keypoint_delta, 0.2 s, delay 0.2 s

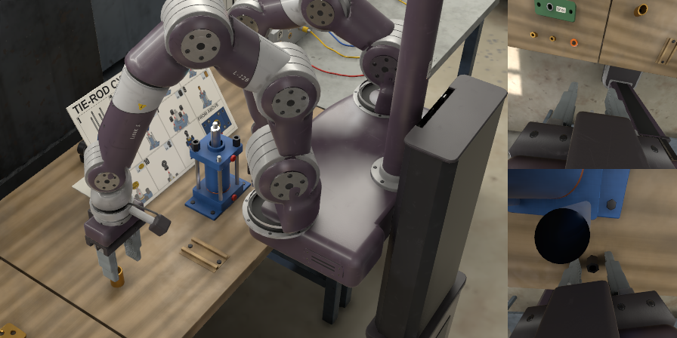R 35 1305 1323, 1 100 0, 33 0 94, 40. L -225 1019 876, -1 100 0, 58 0 82, 46. Base. Camera 1321, 0 67 74, 100 0 0

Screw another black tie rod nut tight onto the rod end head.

R500500500513499537487499462 L500500500 B500500500
